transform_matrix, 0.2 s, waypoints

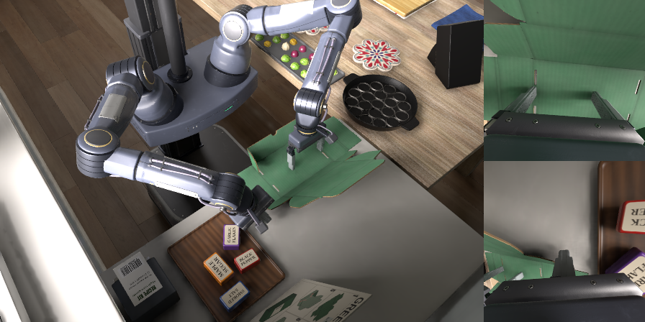R 590 -115 38, 15 42 -89, 3 -90 -42, 0. L 492 131 16, 11 0 -99, 0 -100 0, 110. Base. Camera 957 -467 1034, -46 34 -82, 61 79 -1
right matrix: 0.988 0.026 0.152 0.590 -0.041 -0.905 0.424 -0.115 0.149 -0.425 -0.893 0.038; gripper: 0.000
left matrix: 0.993 -0.001 0.114 0.492 -0.002 -1.000 0.003 0.131 0.114 -0.003 -0.993 0.016; gripper: 0.110
base: 0.000 0.000 0.000

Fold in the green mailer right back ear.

right matrix: 0.996 0.002 0.086 0.607 -0.035 -0.904 0.425 -0.077 0.079 -0.427 -0.901 0.038
left matrix: 0.993 -0.006 0.118 0.491 -0.008 -1.000 0.019 0.133 0.118 -0.020 -0.993 0.005
